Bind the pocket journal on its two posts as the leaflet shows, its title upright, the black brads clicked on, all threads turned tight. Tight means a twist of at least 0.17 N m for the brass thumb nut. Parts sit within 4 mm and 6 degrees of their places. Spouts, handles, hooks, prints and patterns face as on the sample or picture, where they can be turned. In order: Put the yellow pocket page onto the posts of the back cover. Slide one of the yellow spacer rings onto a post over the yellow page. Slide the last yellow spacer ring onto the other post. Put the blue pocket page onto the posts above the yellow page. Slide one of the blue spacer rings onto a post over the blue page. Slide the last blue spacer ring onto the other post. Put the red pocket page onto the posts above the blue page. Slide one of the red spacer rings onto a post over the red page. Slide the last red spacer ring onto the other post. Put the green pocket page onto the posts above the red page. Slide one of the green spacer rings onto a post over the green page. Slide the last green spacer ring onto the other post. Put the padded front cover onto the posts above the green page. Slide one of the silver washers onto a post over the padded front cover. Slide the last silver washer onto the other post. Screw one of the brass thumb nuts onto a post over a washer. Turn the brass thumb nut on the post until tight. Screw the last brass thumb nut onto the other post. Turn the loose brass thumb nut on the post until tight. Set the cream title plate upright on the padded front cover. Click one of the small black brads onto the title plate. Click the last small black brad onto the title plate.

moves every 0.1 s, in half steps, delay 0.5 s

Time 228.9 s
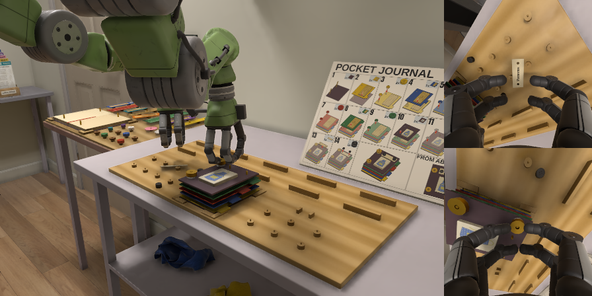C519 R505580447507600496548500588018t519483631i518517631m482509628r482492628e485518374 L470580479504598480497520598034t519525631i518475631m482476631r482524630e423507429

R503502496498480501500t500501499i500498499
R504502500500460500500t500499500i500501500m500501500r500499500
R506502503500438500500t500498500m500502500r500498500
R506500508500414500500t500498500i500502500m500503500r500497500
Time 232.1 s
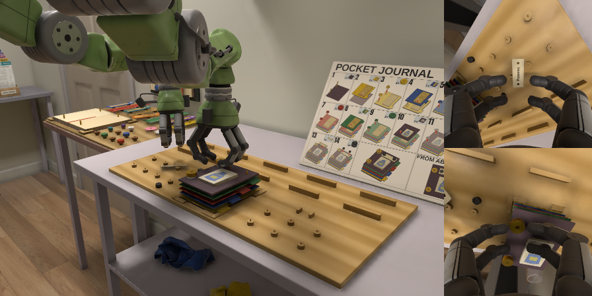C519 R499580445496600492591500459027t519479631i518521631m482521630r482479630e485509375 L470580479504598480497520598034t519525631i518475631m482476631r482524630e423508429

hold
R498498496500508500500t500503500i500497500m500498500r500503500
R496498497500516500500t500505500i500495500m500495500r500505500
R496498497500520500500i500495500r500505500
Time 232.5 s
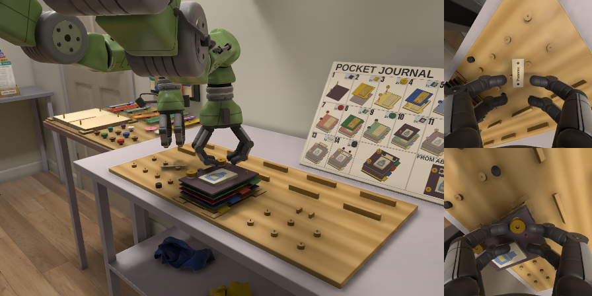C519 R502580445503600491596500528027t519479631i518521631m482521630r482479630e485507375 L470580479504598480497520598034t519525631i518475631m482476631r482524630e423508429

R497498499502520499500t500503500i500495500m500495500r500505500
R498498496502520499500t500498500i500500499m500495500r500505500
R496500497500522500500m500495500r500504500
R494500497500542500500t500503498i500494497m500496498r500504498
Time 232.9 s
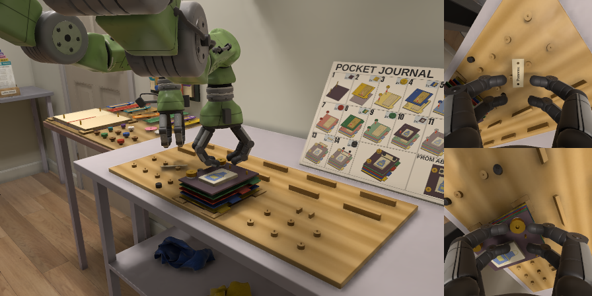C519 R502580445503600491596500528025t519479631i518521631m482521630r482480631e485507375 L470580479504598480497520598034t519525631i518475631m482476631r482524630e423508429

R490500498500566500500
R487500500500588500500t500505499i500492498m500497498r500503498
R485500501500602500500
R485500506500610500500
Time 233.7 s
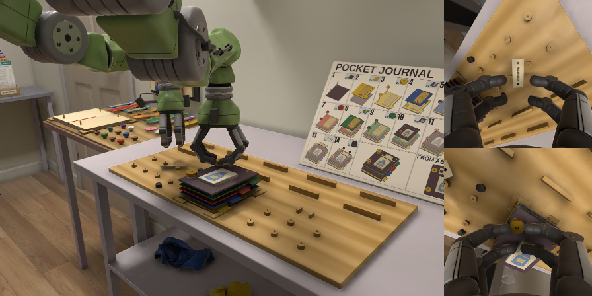C519 R499580445498600492595500470018t519482630i518517630m482511629r482490629e485509375 L470580479504598480497520598034t519525631i518475631m482476631r482524630e423508429

R499502514500612500500
R503502514500612500500
R506502515500612500500
R509502513500612500500
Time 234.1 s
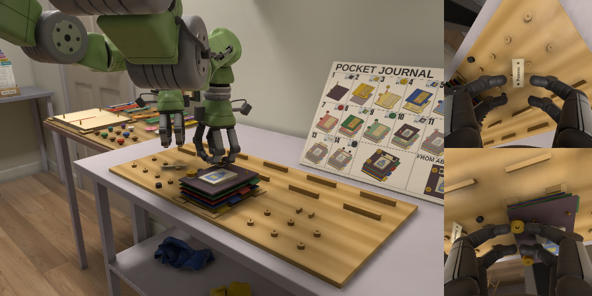C519 R497579447493600496544500410018t519482631i518517631m482509628r482491628e485512374 L470580479504598480497520598034t519525631i518475631m482476631r482524630e423508429

R512502510500612500500
R515502508502612499500
R516502505502612499500
R518502499500612500500
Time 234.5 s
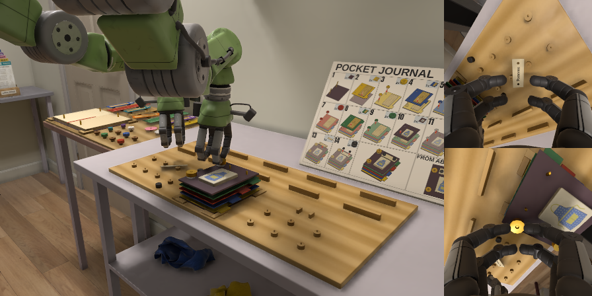C519 R496579451492600503464500407018t519482631i518517631m482509628r482491628e485514374 L470580479504598480497520598034t519525631i518475631m482476631r482524630e423508429

R519502497500612500500
R517502493500614500500
R517502489502612499500
R513502486501612497500
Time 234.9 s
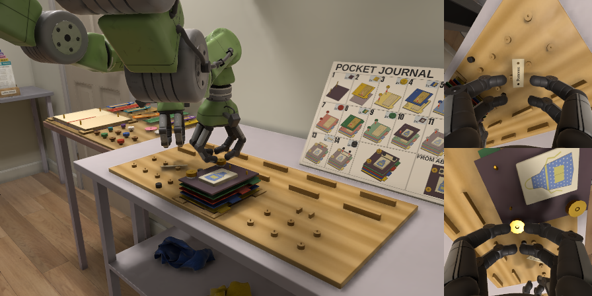C519 R499580454497600508407500463018t519482631i518517631m482509628r482491628e485516373 L470580479504598480497520598034t519525631i518475631m482476631r482524630e423508429

R512502484499612498500
R508502482500612500500i500492496r500501499
R506502481500612500500
R502502478500612500500t500505498i500490495m500499499r500502499
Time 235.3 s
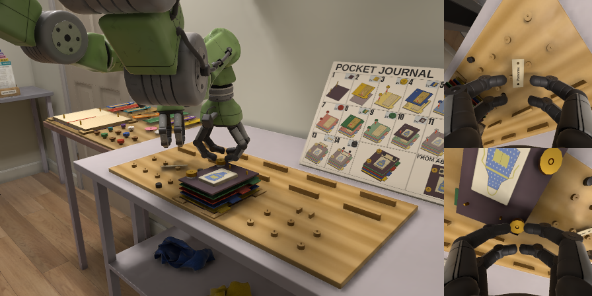C519 R502580454503600507410500543018t519482631i518516631m482509628r482491628e485517373 L470580479504598480497520598034t519525631i518475631m482476631r482524630e423508429

R498502479500612500500t500506498m500498499r500502499
R494502480499612498500i500489495m500497499r500503499
R492502481499604498500t500507497i500488494m500497499r500503499
R495502487500568500500
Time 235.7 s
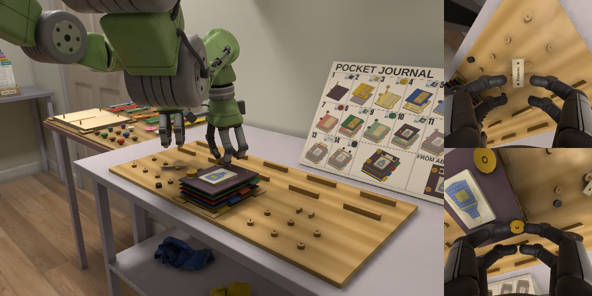C519 R505580451508600503469500595018t519482631i518516631m482509628r482491628e485518373 L470580479504598480497520598034t519525631i518475631m482476631r482524630e423508429

R498504492500526500500t500508496i500486493m500497498r500503498
hold
Rt500509496i500484492m500495498r500504498
Rt500507497i500488494m500496498
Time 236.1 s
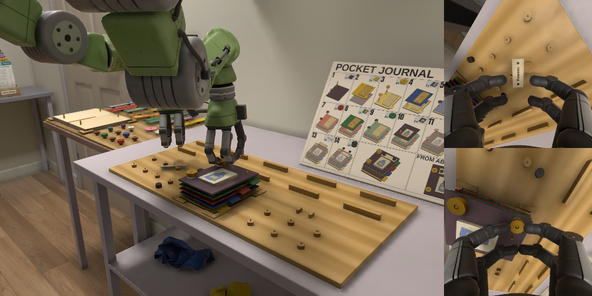C519 R505580447507600496549500587018t519482631i518516631m482508627r482493627e485518374 L470580479504598480497520598034t519525631i518475631m482476631r482524630e423508429

R501502497500492500500t500502499i500496498m500499499r500501499
R502502499500480500500t500499500i500501500m500501500r500499500
R504502500500460500500t500498500m500502500
R505502504499440498500t500497500i500502500m500502500r500498500
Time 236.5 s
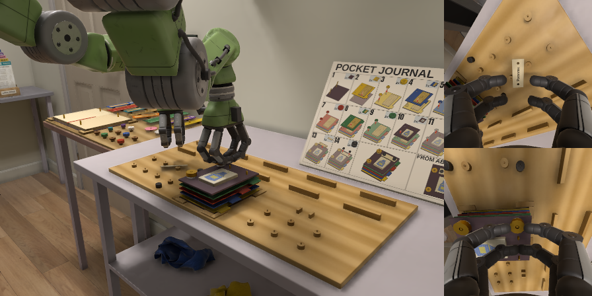C519 R504580446506600494573500569018t519482631i518517631m482507627r482494626e485518374 L469580479504598480497520598034t519525631i518475631m482476631r482524630e423508429

R505500509499416498500t500497500i500503500m500503500r500497500
R504498512500398500500t500495500i500507500m500508501r500492501
R500498513500392500500t500498500i500505500m500510502r500489502
R499498514500392500500t499500500i500503500m500509503r500490503
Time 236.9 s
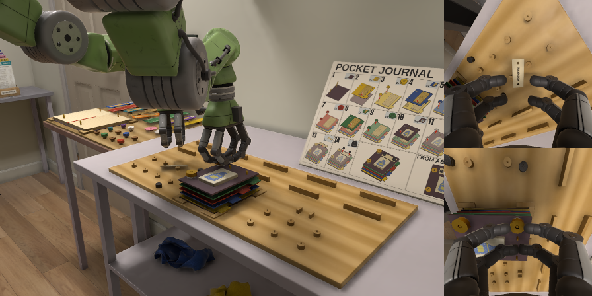C519 R504580447506600495566500575019t519482630i518517630m482508627r482493627e485518374 L470580479504598480497520598034t519525631i518475631m482476631r482524630e423508429

R496498514500390500500t500502500i500499500
R493498513500390500500m500503501
R490500510501390502500t500501500r500498501
R487498509501390502500
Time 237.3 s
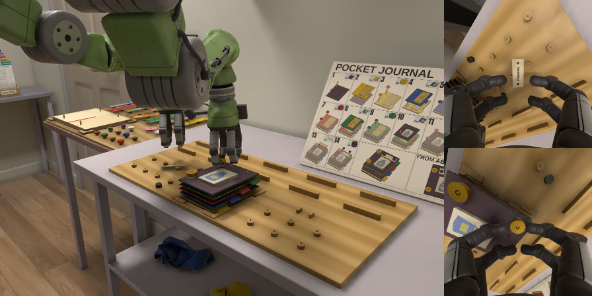C519 R505580449508600499508500600028t519477630i518522630m482513628r482488627e485518374 L470580479504598480497520598034t519525631i518475631m482476631r482524630e423508429

R487498505500390500500
R485500501500390500500
R483500498500390500500
R482498496502390499500
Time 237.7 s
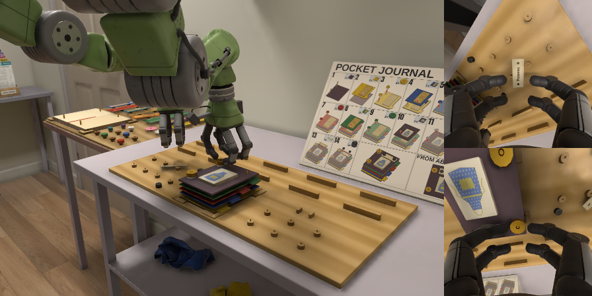C519 R504580452507600505434500575027t519479630i518522630m482520630r482480630e485518373 L470580479504598480497520598034t519525631i518475631m482476631r482524630e423508429

R483498493500392500500
R485498490500390500500
R488498486500390500500
R490500485500390500500
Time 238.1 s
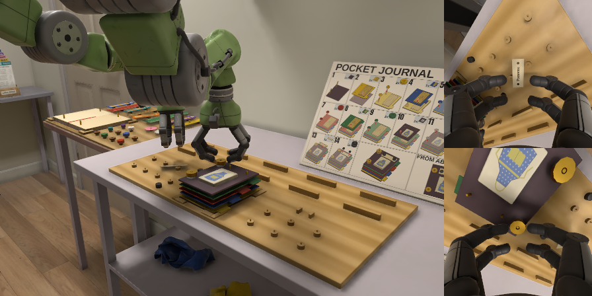C519 R501580454500600508400500504027t518479630i518522630m482521630r482479630e485517373 L470580479504598480497520598034t519525631i518475631m482476631r482524630e423508429

R493498483500390500500
R495498482500390500500
R499498482500390500500
R501500481498390501500
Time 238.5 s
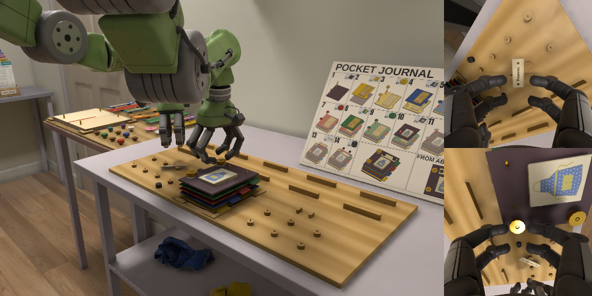C519 R497580453495600506427500431027t518479630i518522630m482521630r482479630e485516373 L470580479504598480497520598034t519525631i518475631m482476631r482524630e423508429

R506500481500390500500
R509498484501392502500
R510498485500392500500
R511500487500398500500
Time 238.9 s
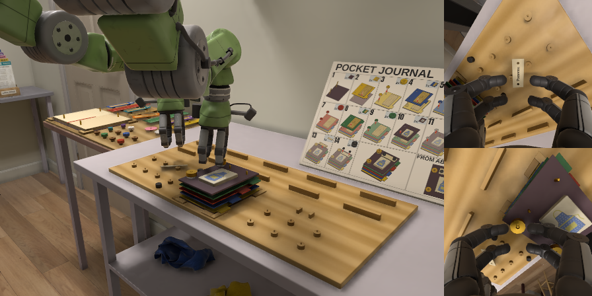C519 R496580449492600500499500400027t518479630i518522630m482521630r482479630e485514374 L470580479504598480497520598034t519525631i518475631m482476631r482524630e423508429

R507500492500434500500
R504498495500474500500
R501498497
hold
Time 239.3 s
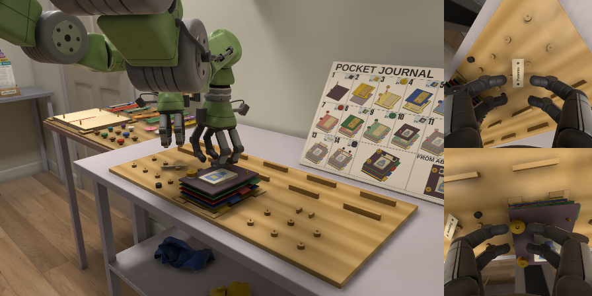C519 R498580446494600494571500429027t518479630i518522630m482521630r482479630e485512374 L470580479504598480497520598034t519525631i518475631m482476631r482524630e423508429

R499498498500502500500t500503500i500497500m500498500r500503500
R497498499500508500500t500505500i500492500m500496500r500505500
R498500501500516500500i500495500m500496500r500505500
R498500501502520499500t500503500i500495500m500496500r500505500
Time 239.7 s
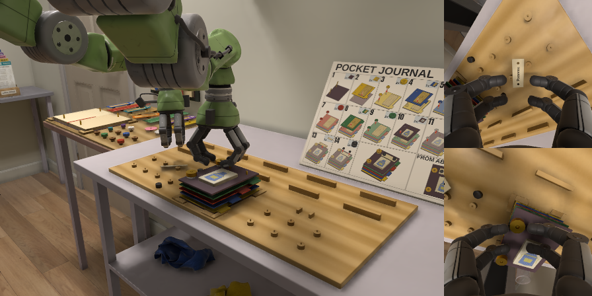C519 R499580445497600492593500462027t518479630i518522630m482521630r482479630e485511374 L470580479504598480497520598034t519525631i518475631m482476631r482524630e423508429

R497500499502520499500t500498500i500501500m500496501r500505500
R497500499500518500500m500496501r500504500
R497500499500522500500t500501499i500496498m500498499r500503499
R496500502500542500500t500504498i500493497m500496497r500504497
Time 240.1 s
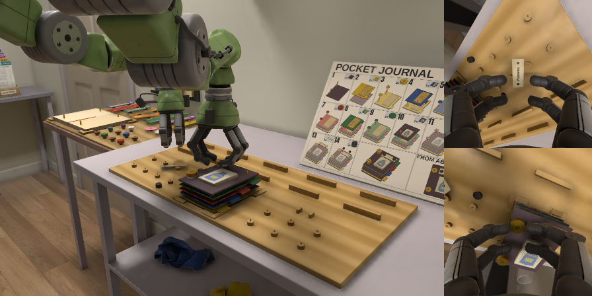C519 R499580445497600492591500459019t518482631i518518631m482518630r482482630e485511374 L470580479504598480497520598034t519525631i518475631m482476631r482524630e423508429

R493500504500566500500t500505498i500492497m500496497
R490500507500590500500r500503499
R490500512500606500500t500504499
R494500514500614500500
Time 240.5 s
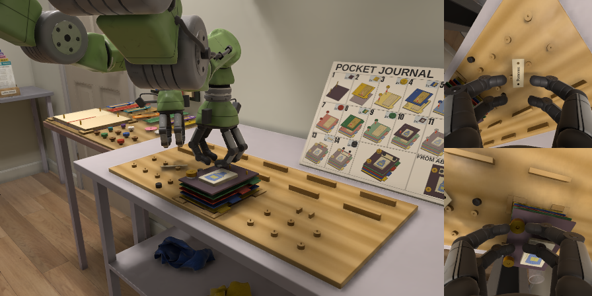C519 R498580446496600493584500446021t518481631i518518631m482514631r482488630e485511374 L470580479504598480497520598034t519525631i518475631m482476631r482524630e423508429

R497500515500616500500
R501500515501616502500
R505500513502614499500
R507500512500614500500
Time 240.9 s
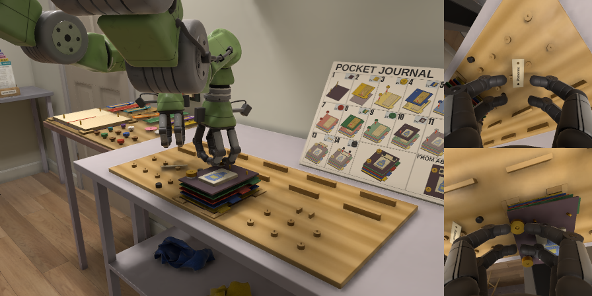C519 R497580447493600496545500411018t518482630i518517630m482510628r482491628e485513374 L470580479504598480497520598034t519525631i518475631m482476631r482524630e423508429

R511500512500616500500
R514500509500616500500
R516500505502614499500
R517500502502614499500
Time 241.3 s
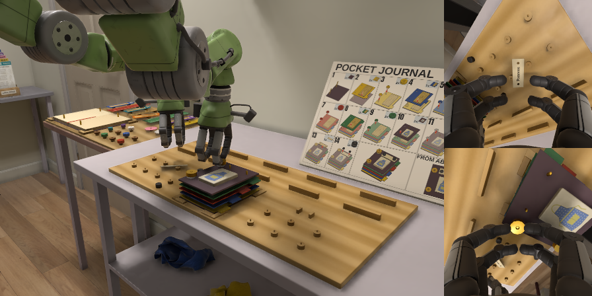C519 R497580451492600503463500407018t518482630i518517631m482510628r482492628e485515374 L470580479504598480497520598034t519525631i518475631m482476631r482524630e423508429

R518500499500616500500
R518500495500616500500
R518500491500616500500
R514500488500616500500
